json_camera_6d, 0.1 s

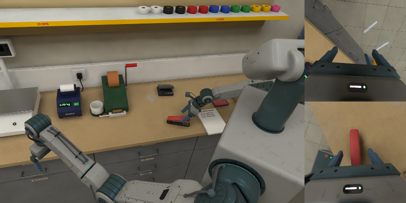R 193 90 1335, -55 58 60, 13 -65 75, 79. L -425 240 909, -7 75 66, -51 54 -67, 110. Camera 1010, 7 -75 -66
{"right": {"position": [0.193, 0.090, 1.335], "rotation": [-0.825, -0.492, -0.278, 0.135, -0.649, 0.748], "gripper": 0.079}, "left": {"position": [-0.425, 0.240, 0.909], "rotation": [0.857, 0.384, -0.344, -0.511, 0.541, -0.669], "gripper": 0.110}}

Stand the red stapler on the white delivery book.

{"right": {"position": [0.173, 0.112, 1.357], "rotation": [-0.826, -0.488, -0.282, 0.128, -0.650, 0.749], "gripper": 0.065}, "left": {"position": [-0.424, 0.240, 0.909], "rotation": [0.857, 0.385, -0.343, -0.511, 0.541, -0.668], "gripper": 0.110}}
